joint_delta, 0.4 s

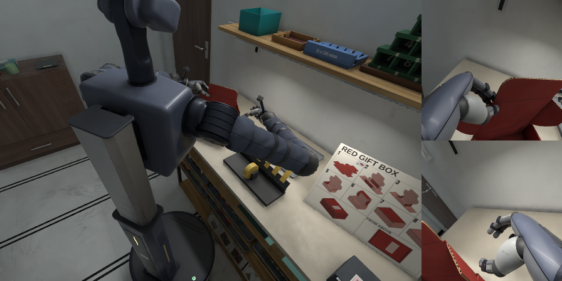R joints 36 56 -54 99 43 -20 89, 609 -200 166, 28 79 -55, 94 -33 0, 50, tips 15 14 124, 24 79 126, 6 79 125, -10 40 66, -21 39 60. L joints 71 44 -90 89 88 -14 54, 624 64 202, -3 -82 -57, -100 4 -1, 0, tips 15 -40 124, 22 -53 125, 6 -52 124, -10 -43 56, -22 -41 51. Torso joints 780. Base. Camera -355 -392 807, 68 30 -67, 42 -91 2

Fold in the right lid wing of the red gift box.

R478483509527478499506500t500500500i500500500m499500500r500500500l500500500 L498498499497501499499500t500470485i498515493m498519488r500500500l500500500 B500500500
